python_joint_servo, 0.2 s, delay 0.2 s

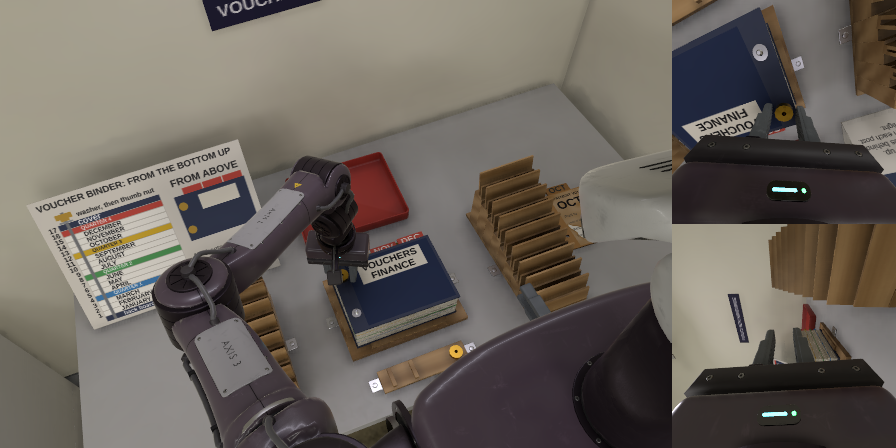R joints -36 33 -43 105 58 22 -69, 345 -200 137, 100 0 0, 0 -6 -100, 25. L joints 74 19 -94 69 -75 -12 113, 527 92 109, 1 0 -100, 43 90 1, 33. Torso joints 830. Base. Camera 6 198 1034, 56 -12 -82, -33 -94 -9
right.servo_j([-0.622, 0.582, -0.746, 1.833, 1.007, 0.385, -1.205])
right.gripper.move(0.025)
left.servo_j([1.285, 0.336, -1.646, 1.207, -1.311, -0.201, 1.979])
left.gripper.move(0.033)
torso.move(0.830)
base.move(0.000, 0.000, 0.000)

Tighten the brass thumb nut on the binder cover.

left.servo_j([1.283, 0.336, -1.643, 1.206, -1.312, -0.203, 2.075])
left.gripper.move(0.016)
